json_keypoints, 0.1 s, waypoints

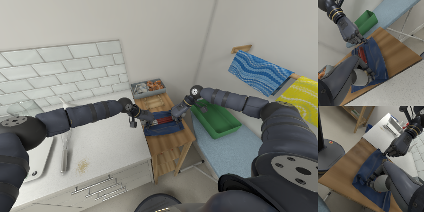R 475 -281 943, 0 -6 -100, 1 100 -6, 0, tips 14 41 125, 16 52 126, 7 45 63, -10 43 56, -22 42 51. L 505 -94 942, 0 7 -100, 1 100 7, 0, tips 12 -41 125, 16 -53 126, 6 -45 63, -10 -43 56, -22 -42 51. Base. Head -20 46. Camera 126 -28 1510, 66 -24 -72, -34 -94 0
{"right": {"points": [475.6, -272.7, 1062.9, 475.3, -290.5, 943.8, 475.5, -270.5, 942.5], "thumb": [13.9, 41.2, 125.0], "index": [16.5, 52.1, 125.8], "middle": [6.6, 45.1, 62.7], "ring": [-9.7, 43.2, 55.7], "little": [-21.9, 42.0, 50.8]}, "left": {"points": [505.2, -102.4, 1062.2, 504.9, -84.3, 943.1, 504.8, -104.2, 941.8], "thumb": [11.9, -41.4, 124.5], "index": [16.3, -53.0, 126.1], "middle": [6.3, -44.9, 62.7], "ring": [-10.1, -43.2, 55.7], "little": [-21.8, -41.5, 51.1]}, "base": [0.0, 0.0, 0.000], "head": [-0.350, 0.797]}

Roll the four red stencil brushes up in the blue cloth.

{"right": {"points": [474.6, -274.6, 1066.9, 473.9, -291.7, 947.7, 474.0, -271.1, 946.5], "thumb": [18.1, 65.6, 114.5], "index": [21.1, 28.0, 115.1], "middle": [6.6, 44.8, 63.2], "ring": [-9.8, 43.4, 55.6], "little": [-21.6, 42.0, 50.8]}, "left": {"points": [504.3, -99.8, 1066.5, 504.3, -84.0, 947.1, 504.2, -103.9, 946.1], "thumb": [17.7, -64.7, 114.6], "index": [21.3, -28.6, 115.2], "middle": [6.3, -44.6, 63.3], "ring": [-10.2, -43.5, 55.4], "little": [-21.2, -40.8, 51.4]}, "base": [0.3, 0.0, 0.001], "head": [-0.354, 0.797]}
